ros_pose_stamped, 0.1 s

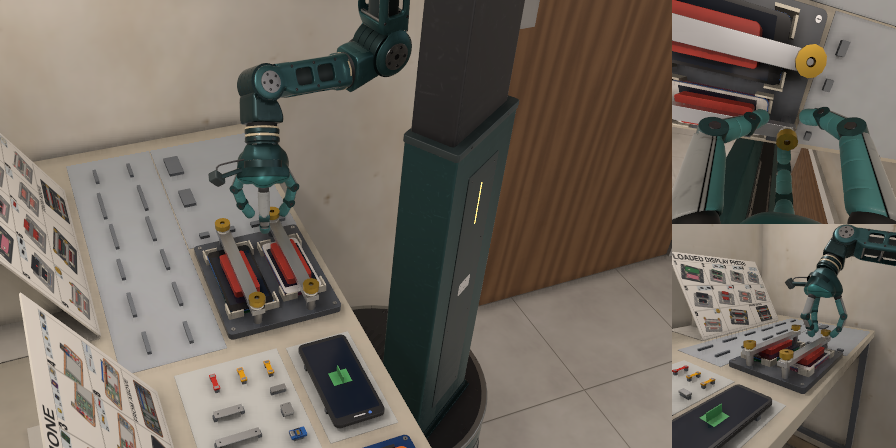R 114 280 67, 0 -1 -100, 64 -77 1, 48, tips 0 -29 152, 26 15 152, -32 19 154. Base. Camera -661 1200 1030, 43 -64 -63, -81 -58 3
pose: {position: {x: 0.1142, y: 0.2803, z: 0.0672}, orientation: {x: 0.941, y: 0.339, z: 0.000, w: 0.004}}
gripper: {position: 0.0475}
thumb: {thumb_x: 0.0000, thumb_y: -0.0291, thumb_z: 0.1523}
index: {index_x: 0.0258, index_y: 0.0149, index_z: 0.1524}
middle: {middle_x: -0.0323, middle_y: 0.0187, middle_z: 0.1538}
base: {forward: 0.0000, left: 0.0000, turn_left: 0.000}

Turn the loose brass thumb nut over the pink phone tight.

pose: {position: {x: 0.0915, y: 0.2553, z: 0.0678}, orientation: {x: 0.936, y: 0.351, z: 0.000, w: 0.001}}
gripper: {position: 0.0427}
thumb: {thumb_x: 0.0000, thumb_y: -0.0296, thumb_z: 0.1525}
index: {index_x: 0.0256, index_y: 0.0147, index_z: 0.1522}
middle: {middle_x: -0.0256, middle_y: 0.0145, middle_z: 0.1521}
base: {forward: -0.0002, left: 0.0000, turn_left: 0.001}
